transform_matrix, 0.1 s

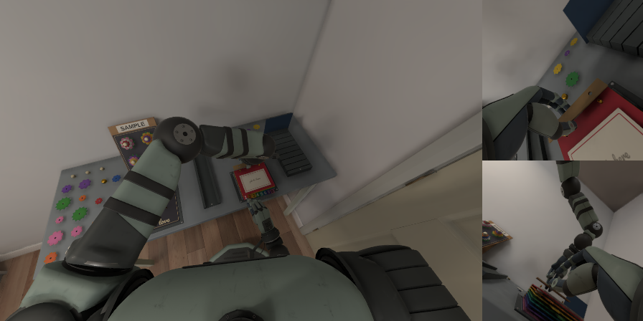R 320 -58 72, 86 40 -32, 34 2 94, 4, tips 13 27 105, 13 52 106, 6 36 60, -8 34 53. L 494 -68 68, -11 0 -99, -95 -28 10, 17, tips 12 -23 104, 20 -52 106, 5 -53 105, -9 -34 52. Base. Head -6 57. Camera 122 -9 684, 53 -5 -84, -10 -99 0
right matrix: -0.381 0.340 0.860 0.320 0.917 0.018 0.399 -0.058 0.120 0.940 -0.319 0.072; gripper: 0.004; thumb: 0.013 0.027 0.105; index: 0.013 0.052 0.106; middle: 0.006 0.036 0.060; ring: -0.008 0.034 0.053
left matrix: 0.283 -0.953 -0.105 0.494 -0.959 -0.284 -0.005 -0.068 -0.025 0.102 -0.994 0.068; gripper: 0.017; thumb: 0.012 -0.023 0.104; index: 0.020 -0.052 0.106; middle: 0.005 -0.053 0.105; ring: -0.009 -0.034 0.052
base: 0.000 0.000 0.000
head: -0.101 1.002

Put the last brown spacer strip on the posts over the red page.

right matrix: -0.375 0.383 0.844 0.318 0.918 0.029 0.395 -0.058 0.127 0.923 -0.363 0.081; middle: 0.005 0.036 0.062; ring: -0.008 0.033 0.055
left matrix: 0.283 -0.953 -0.108 0.494 -0.959 -0.285 -0.002 -0.068 -0.028 0.104 -0.994 0.068; gripper: 0.002; thumb: 0.013 -0.028 0.103; index: 0.020 -0.049 0.105; middle: 0.005 -0.052 0.105
